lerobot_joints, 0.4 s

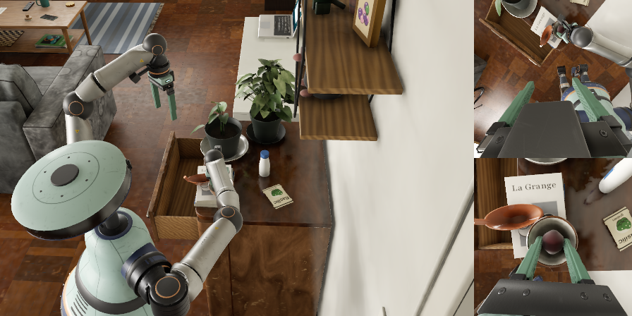R joints 88 -16 -89 48 79 -71 -155, 534 166 885, 27 23 -93, 64 -77 0, 43. L joints 164 18 -144 59 -26 115 -159, 382 232 1288, 0 0 -100, 0 -100 0, 80. Torso joints 284. Camera -210 -835 2139, 48 58 -67, 75 -66 -3
{"right_j1.pos": 88.0, "right_j2.pos": -15.9, "right_j3.pos": -89.4, "right_j4.pos": 47.9, "right_j5.pos": 78.9, "right_j6.pos": -70.5, "right_j7.pos": -154.7, "right_grip.pos": 54, "left_j1.pos": 164.0, "left_j2.pos": 17.9, "left_j3.pos": -144.4, "left_j4.pos": 59.1, "left_j5.pos": -26.3, "left_j6.pos": 115.1, "left_j7.pos": -159.5, "left_grip.pos": 100, "t1.pos": 283.6}

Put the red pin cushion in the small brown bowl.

{"right_j1.pos": 87.8, "right_j2.pos": -16.2, "right_j3.pos": -89.4, "right_j4.pos": 47.3, "right_j5.pos": 78.8, "right_j6.pos": -70.3, "right_j7.pos": -154.9, "right_grip.pos": 73, "left_j1.pos": 164.0, "left_j2.pos": 17.9, "left_j3.pos": -144.4, "left_j4.pos": 59.2, "left_j5.pos": -26.3, "left_j6.pos": 115.0, "left_j7.pos": -159.5, "left_grip.pos": 100, "t1.pos": 283.6}
